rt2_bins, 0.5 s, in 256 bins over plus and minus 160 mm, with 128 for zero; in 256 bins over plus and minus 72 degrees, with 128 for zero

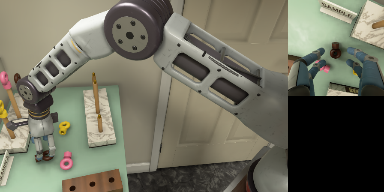R 845 346 63, 4 13 -99, 97 -23 1, 57, tips 18 -36 147, 18 36 147, -18 37 147, -18 -37 147. Base. Camera 261 481 758, 52 -54 -66, -68 -73 6

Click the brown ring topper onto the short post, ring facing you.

0 128 132 99 129 129 128 169 128 132 127 128 122 127 128 123 127 128 133 127 128 128 128
